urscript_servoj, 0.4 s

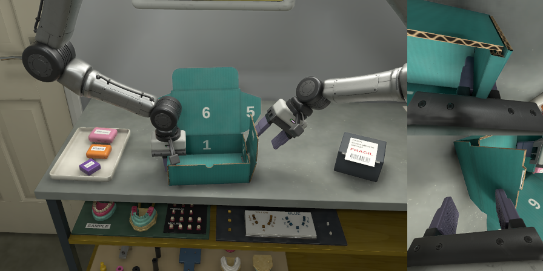R joints -30 45 -40 117 51 -42 21, 88 -154 111, -7 64 -77, -8 76 64, 60. L joints 9 34 -99 104 4 -69 102, 59 122 22, 0 -1 -100, -10 99 -1, 9. Torso joints 724. Base. Camera -780 -22 704, 82 5 -57, 5 -100 0
servoj([-0.5196, 0.7860, -0.6920, 2.0340, 0.8920, -0.7335, 0.3668]) # right
rq_move(93) # right
servoj([0.1568, 0.5869, -1.7248, 1.8188, 0.0716, -1.2111, 1.7743]) # left
rq_move(231) # left
set_torso([0.724])
set_base([0.000, 0.000, 0.0000])

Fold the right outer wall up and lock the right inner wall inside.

servoj([-0.5146, 0.7159, -0.7080, 2.0388, 0.8070, -0.7772, 0.4128]) # right
servoj([0.1541, 0.5796, -1.7249, 1.8006, 0.0680, -1.1990, 1.7759]) # left
rq_move(255) # left
set_base([0.000, 0.000, -0.0003])
